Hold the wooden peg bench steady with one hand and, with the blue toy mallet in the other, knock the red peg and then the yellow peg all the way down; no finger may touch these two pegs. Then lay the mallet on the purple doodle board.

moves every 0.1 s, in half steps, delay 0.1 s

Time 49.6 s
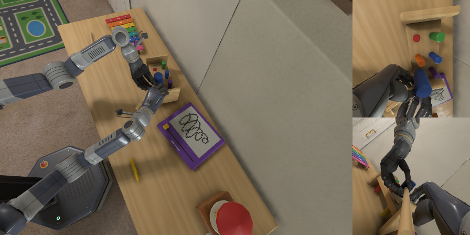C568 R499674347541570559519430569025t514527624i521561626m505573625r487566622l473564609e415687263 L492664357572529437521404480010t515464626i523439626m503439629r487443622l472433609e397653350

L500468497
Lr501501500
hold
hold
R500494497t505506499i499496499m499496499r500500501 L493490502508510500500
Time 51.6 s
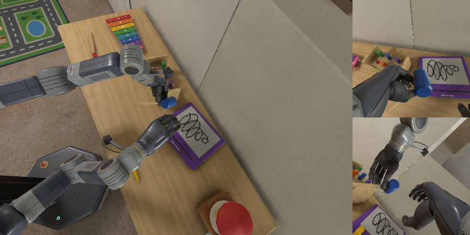C568 R508643291558570543542430558052t515513624i521580626m504580625r487581621l472583610e422684262 L503653323514589456451468419009t515464626i522439626m503439629r488443622l472433609e411633327

R517460400500516500500 L538520448535540488500
R516462399500514500500e545472489 L538524451536538487500
R515464403500514500500e543470491 L541530454535538485500
R512468414500516500500e539476487 L543532455533540484500
R509478436499512499500e529482489 L542538457534540483500
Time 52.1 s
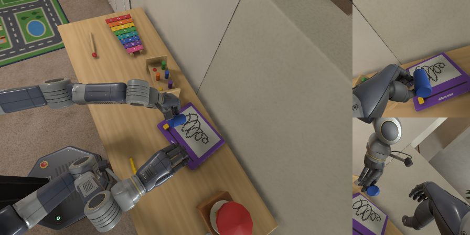C568 R513634264563570534550430551052t515513624i521580626m504580625r487581621l472583610e433677258 L515661311513598482421500438009t515464626i522439626m503439629r488443622l472433609e413637318

R506484457499508499500 L540540461534538483500
R502492480500506500500 L541548467533538481500
L540554474533540481500
R497498503 L534558480532540480500e497540503
L529558489532538480500
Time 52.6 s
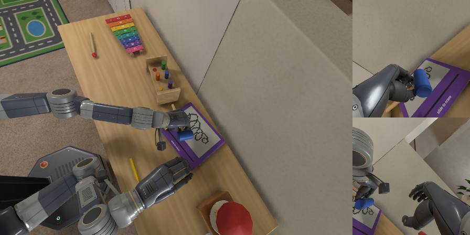C568 R515632258565570531552430549052t515513624i521580626m504580625r487581621l472583610e436675257 L527674304526597505408526472009t515464626i522439626m503439629r488443622l472433609e414645315

L520554499525532482500
L511546502518522486500
R497498500 L503536505510512492500
L499528507
L498520509
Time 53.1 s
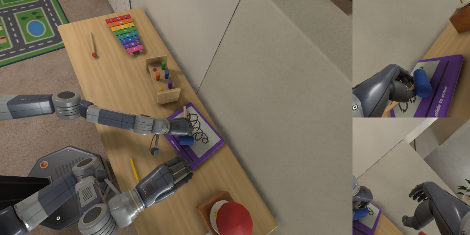C568 R515632258565570531552430549052t515513624i521580626m504580625r487581621l472583610e435675257 L532686303539591515408539499009t515464626i522439626m503439629r488443622l472433609e412655317

L496512504
L496504502
hold
hold
hold
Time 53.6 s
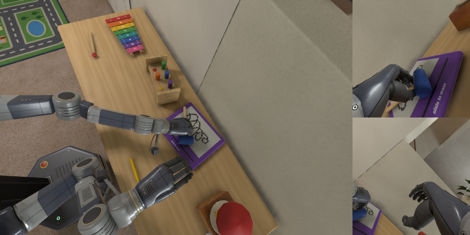C568 R514632258565569531552430549052t515513624i521580626m504580625r487581621l472583610e435675257 L532688304539591514408540499009t515464626i522439626m503439629r488443622l472433609e412656317

hold
R496498502
hold
hold
hold
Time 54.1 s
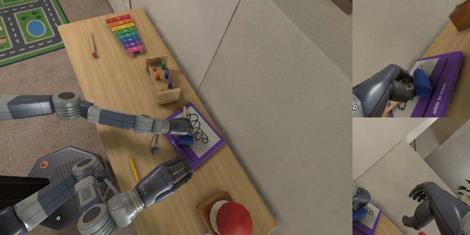C568 R514632259565570531552430549052t515513624i521580626m504580625r487581621l472583610e435675258 L532688304539591514408540499009t515464626i522439626m503439629r488443622l472433609e412656317

Lt498509499i500495500m500494500r501495499l500494500
Lt500507499i499495500r502495499
Lt500507499i499495500r502495499
Lt499514500i500494500m500494501r501494500
Lt499520500i501493500m500497500r499492501
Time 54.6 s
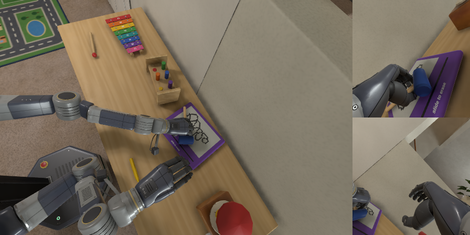C568 R514632259565570531552430549052t515513624i521580626m504580625r487581621l472583610e435675258 L532689304539591514408540498023t514470624i521433626m503432629r490437621l472427609e412656317

Lt500521500i501496500m500499500r498492501
L496504502t502513501
Lt505501501
Lt506494501
Lt506494501
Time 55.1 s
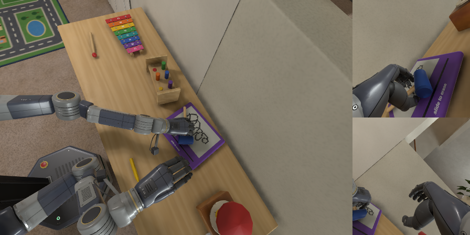C568 R514632259565569531552430549052t515513624i521580626m504580625r487581621l472583610e435675258 L532688304539591515408540499034t514479624i522429626m503431629r488429622l472427609e412656317

Lt504496501
Lt503499501
L497502500t497505500i499500500m501498496
L494494500t497514500i499493500m501490497r500493500l501493500
L492482500t496516500m501491498
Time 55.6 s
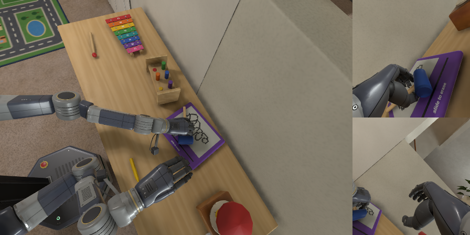C568 R514632259565570531552430549052t515513624i521580626m504580625r487581621l472583610e435675257 L532688304539591514408539498034t516476624i522427626m504428626r488427622l472425609e411656318

L486466504t498514500m500494499
L482448502t500503500
L475434501t501498500
L466426499t501496500e495482536
L462426498
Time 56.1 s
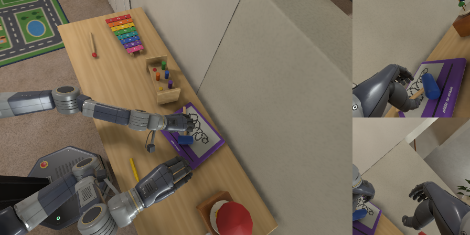C568 R514632259565569531552430549052t515513624i521580626m504580625r487581621l472583610e435675258 L526674305539591515408540498048t515486624i521422626m504422625r488422622l473420609e410654326

L462430498
L467444497
L477460498
L487478499
hold
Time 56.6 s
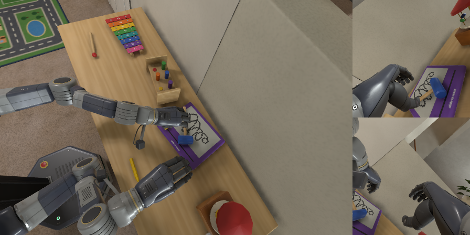C568 R514632259565569531552430549052t515513624i521580626m504580625r487581621l472583610e436675258 L519661304539591514408540498047t515485624i521422626m504422625r488422622l473420609e408651331

hold
L499500499
hold
hold
hold
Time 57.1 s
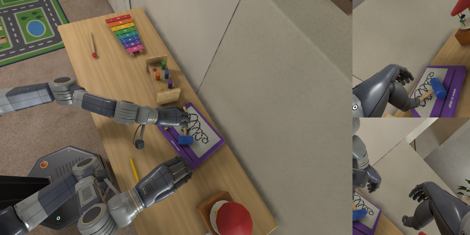C568 R514632259565570531552430549052t515513624i521580626m504580625r487581621l472583610e436675258 L519662304539591514408539498047t515485624i521422626m504422625r488422622l473420609e409651331

hold
hold
hold
hold
hold
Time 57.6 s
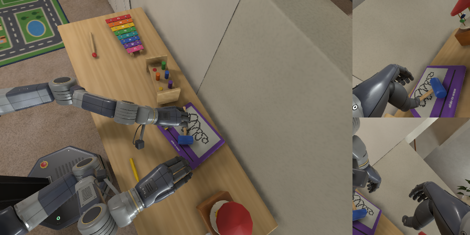C568 R514632259565570531552430549052t515513624i521580626m504580625r487581621l472583610e436675258 L519662304539591514408539498047t515485624i521422626m504422625r488422622l473420609e409651331

hold
hold
hold
hold
hold
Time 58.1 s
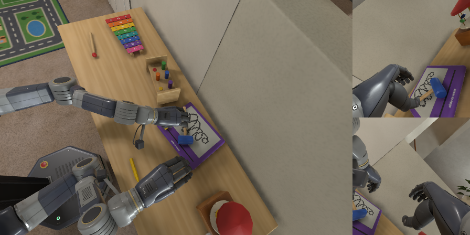C568 R514632259565570531552430549052t515513624i521580626m504580625r487581621l472583610e436675258 L519662304539591514408539498047t515485624i521422626m504422625r488422622l473420609e409651331

done
